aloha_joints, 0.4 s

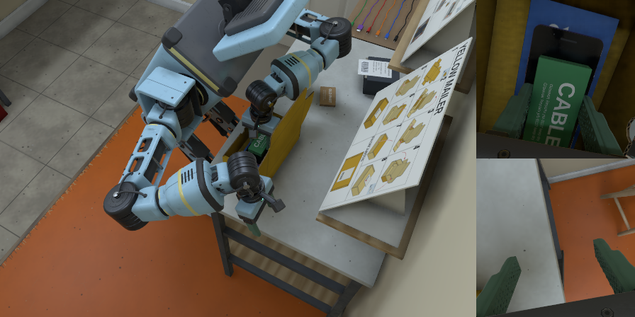R joints 125 80 -69 119 92 -98 37, 455 -408 956, 26 0 -97, 2 -100 0, 80. L joints 134 -9 -91 107 95 -81 25, 304 -136 861, 4 -8 -100, -100 2 -4, 49. Torso joints 302. Base. Camera 652 -809 1951, -30 45 -84, 87 49 -4
[2.339, -0.158, -1.590, 1.862, 1.659, -1.418, 0.430, 0.44, 2.190, 1.403, -1.207, 2.082, 1.605, -1.702, 0.652, 0.73, 0.302, 0.000, 0.000, 0.000]

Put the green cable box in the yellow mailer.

[2.335, -0.153, -1.593, 1.870, 1.649, -1.408, 0.434, 0.58, 2.190, 1.402, -1.206, 2.082, 1.605, -1.703, 0.652, 0.73, 0.302, 0.000, 0.000, 0.000]
